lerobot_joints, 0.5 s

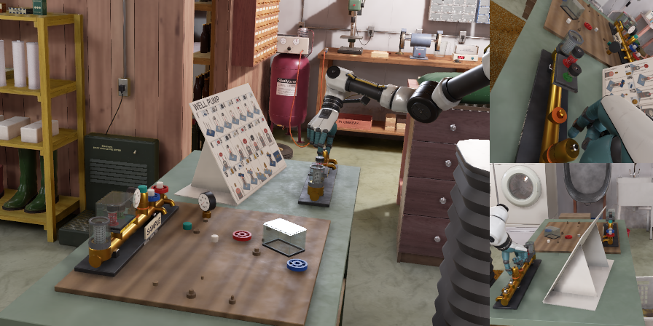R joints 40 40 56 67 -99 -84, 486 -467 970, 1 0 -100, 36 93 0, 22, tips 15 21 124, 15 73 125, 7 43 74, -10 41 66, -22 39 59. Torso joints 446. Base. Camera 384 1463 1482, 17 -94 -28, -98 -19 4
{"j1.pos": 39.8, "j2.pos": 39.7, "j3.pos": 55.9, "j4.pos": 67.4, "j5.pos": -99.0, "j6.pos": -84.0, "grip.pos": 23, "thumb_x.pos": 15.1, "thumb_y.pos": 20.8, "thumb_z.pos": 124.0, "index_x.pos": 15.0, "index_y.pos": 73.1, "index_z.pos": 125.2, "middle_x.pos": 6.7, "middle_y.pos": 43.2, "middle_z.pos": 73.7, "ring_x.pos": -9.8, "ring_y.pos": 40.7, "ring_z.pos": 66.4, "little_x.pos": -21.6, "little_y.pos": 39.4, "little_z.pos": 59.4, "t1.pos": 445.7, "forward.pos": 0.0, "left.pos": 0.0, "turn_left.pos": 0.0}

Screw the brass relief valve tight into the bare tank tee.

{"j1.pos": 40.1, "j2.pos": 39.5, "j3.pos": 55.4, "j4.pos": 66.9, "j5.pos": -98.8, "j6.pos": -83.9, "grip.pos": 14, "thumb_x.pos": 15.2, "thumb_y.pos": 26.5, "thumb_z.pos": 124.0, "index_x.pos": 15.1, "index_y.pos": 65.5, "index_z.pos": 125.3, "middle_x.pos": 6.7, "middle_y.pos": 43.2, "middle_z.pos": 73.9, "ring_x.pos": -9.8, "ring_y.pos": 40.7, "ring_z.pos": 66.4, "little_x.pos": -21.8, "little_y.pos": 39.5, "little_z.pos": 58.8, "t1.pos": 445.7, "forward.pos": -0.1, "left.pos": 0.1, "turn_left.pos": 0.0}
